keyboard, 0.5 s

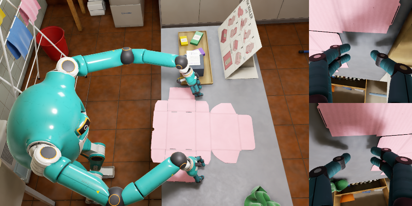R 126 1350 479, 47 88 11, -1 -12 99, 40, tips 0 -29 145, 12 28 147, -12 28 147. L 158 1350 948, 45 88 -16, 12 11 99, 40, tips 0 29 145, 12 -28 147, -12 -28 146. Base. Camera 1386, -6 84 54, 100 7 0

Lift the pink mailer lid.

R> a17 f17 s5 x1 L> a23 f19 w1 x1
